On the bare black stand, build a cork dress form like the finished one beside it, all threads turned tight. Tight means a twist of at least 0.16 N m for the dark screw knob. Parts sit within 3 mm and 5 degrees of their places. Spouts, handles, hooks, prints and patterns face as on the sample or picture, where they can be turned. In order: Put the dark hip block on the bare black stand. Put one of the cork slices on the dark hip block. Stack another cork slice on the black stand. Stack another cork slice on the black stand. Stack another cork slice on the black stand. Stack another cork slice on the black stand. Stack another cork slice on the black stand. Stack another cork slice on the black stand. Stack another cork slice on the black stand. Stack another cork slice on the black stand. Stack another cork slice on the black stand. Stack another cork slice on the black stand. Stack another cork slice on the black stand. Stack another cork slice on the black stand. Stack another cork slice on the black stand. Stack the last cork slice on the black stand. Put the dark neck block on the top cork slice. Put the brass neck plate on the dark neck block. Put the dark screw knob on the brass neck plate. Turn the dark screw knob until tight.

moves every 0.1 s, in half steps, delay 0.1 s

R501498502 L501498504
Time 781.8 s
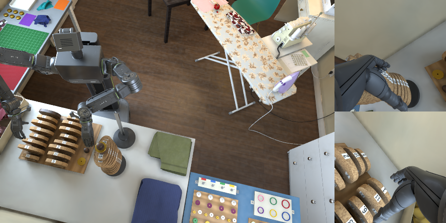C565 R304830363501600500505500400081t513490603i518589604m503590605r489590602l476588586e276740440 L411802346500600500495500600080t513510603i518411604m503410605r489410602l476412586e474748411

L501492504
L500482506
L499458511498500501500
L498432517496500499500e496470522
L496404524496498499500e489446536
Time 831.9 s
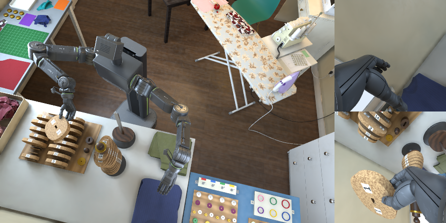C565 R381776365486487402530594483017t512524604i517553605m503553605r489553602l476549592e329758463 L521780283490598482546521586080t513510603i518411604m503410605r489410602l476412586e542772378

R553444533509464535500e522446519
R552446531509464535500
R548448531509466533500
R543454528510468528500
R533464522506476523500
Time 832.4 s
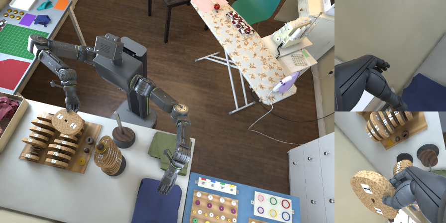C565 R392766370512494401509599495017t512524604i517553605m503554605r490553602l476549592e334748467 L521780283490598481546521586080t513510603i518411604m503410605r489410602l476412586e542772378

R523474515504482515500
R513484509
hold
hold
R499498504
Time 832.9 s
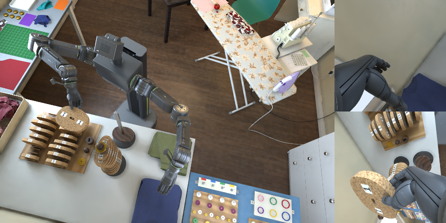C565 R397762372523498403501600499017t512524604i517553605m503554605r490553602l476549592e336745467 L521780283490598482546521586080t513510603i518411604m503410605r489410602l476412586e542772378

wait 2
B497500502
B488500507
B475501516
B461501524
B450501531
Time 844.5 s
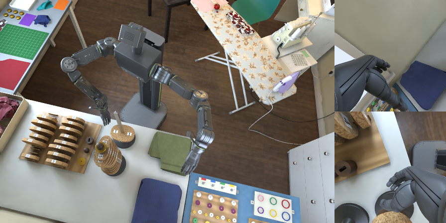C565 R415864390518548414486588546032t513517604i518562606m503561605r489562602l477563592e367783460 L546780303489598482548521585080t513510603i518411604m503410605r489410602l476412586e571772404

B534515453
R502496506 B523510469
B510505486
hold
hold
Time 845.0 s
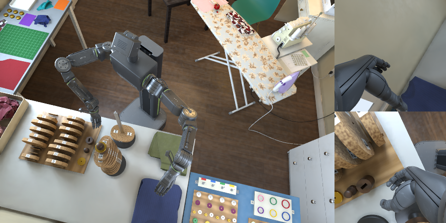C565 R400864385507548413492588547032t513517604i518562605m503561605r489562602l477563592e360782460 L519780282487598483558521579080t513510603i518411604m503410605r489410602l476412586e555772374

hold
hold
hold
hold
hold
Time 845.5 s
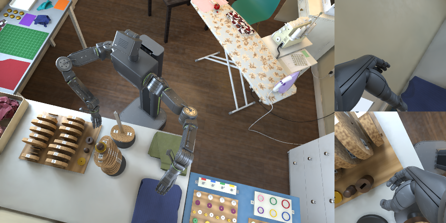C565 R400864385507548412492588547032t513517604i518562606m503561605r489562602l477563592e361782460 L520780283487598483558521579080t513510603i518411604m503410605r489410602l476412586e554772375

hold
R499498502498504499500t500501500i500499500m500499500r500498500l500498500
R495498497496510495500t500507499i499495499m500498499
R489498491495518489500t500501500i500498500m500498500l500500499
R486494487491526484500t500505499i500497499l500499500
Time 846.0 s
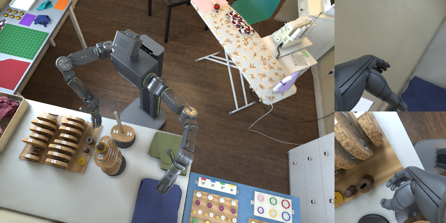C565 R400864385505547412495588547026t513521604i518559605m503560605r489560602l477562592e360783460 L521780283487598483558521579080t513510603i518411604m503410605r489410602l476412586e555772375

R483492484490534478500t501512497i500493498m500496499 L499498504
R483490482487538475500t500499501i500501500m500499500
R480492481486542473500m500501500
R478492479484542473500
R479492477484542473500
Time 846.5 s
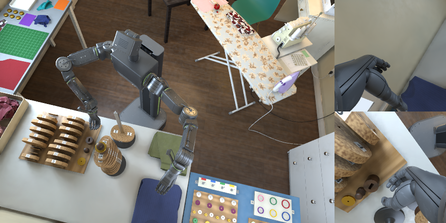C565 R396862381488540409522590537025t513521605i518559605m503559605r489560602l477561592e358789464 L520780283487598483558521579080t513510603i518411604m503410605r489410602l476412586e555772375

R479490477486544473500
R477490477486544473500t500499500
R480490479486544473500
R480490479484542473500
R479490477484542473500
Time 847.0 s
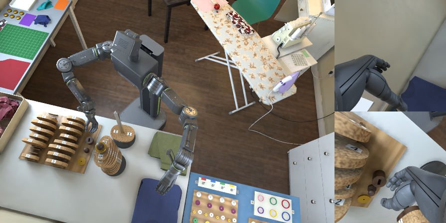C565 R391861376470536412545587520027t512520605i518559605m503559605r489560602l477561592e357794465 L520780283487598483558521579080t513510603i518411604m503410605r489410602l476412586e555772375

R479490477484542473500
R477490477486544473500
R479490477486544473500
R479488477486544473500
R479488477484542473500
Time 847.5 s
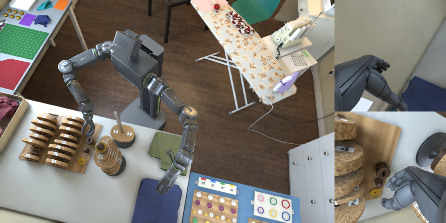C565 R386859371451536420563577496027t512520605i518559605m503559605r489560602l477561592e358801466 L520780283487598483558521579080t513510603i518411604m503410605r489410602l476412586e555772375

R479488477484542473500
R477488475485542475500
R479490475487544475500
R479490475486544473500
R479488475486544473500
